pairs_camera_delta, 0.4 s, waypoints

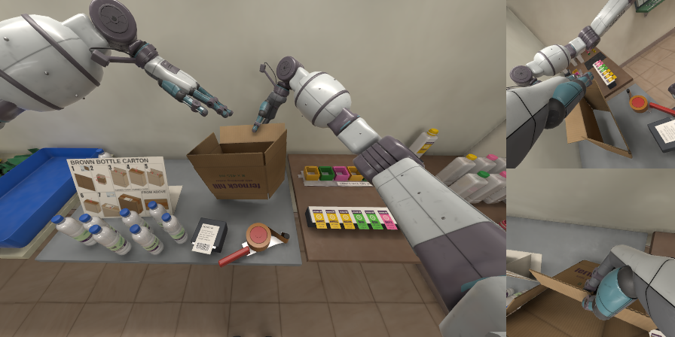R 10 -161 710, -50 85 -14, 1 17 99, 0, tips 23 43 153, 32 61 155, 8 60 152. L -201 -156 535, 0 68 73, -100 -2 2, 33, tips 72 -128 92, 37 -177 119, 6 -186 131. Base. Head 0 46. Camera 1532, 0 -70 -72

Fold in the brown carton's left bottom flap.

R: position x=+0 y=-12 z=+43 rotation rx=+0.0 ry=+0.1 rz=+0.1 thumb thumb_x=+5 thumb_y=+28 thumb_z=-11 index index_x=-3 index_y=-16 index_z=-7 middle middle_x=+0 middle_y=-6 middle_z=-3 | L: position x=+0 y=+0 z=+0 grip=-1 thumb thumb_x=+0 thumb_y=+0 thumb_z=+1 index index_x=+0 index_y=+0 index_z=-1 middle middle_x=+0 middle_y=-1 middle_z=-3 | base forward=+0 left=+0 turn_left=+0.1 | head pan=+0.2 tilt=+0.1
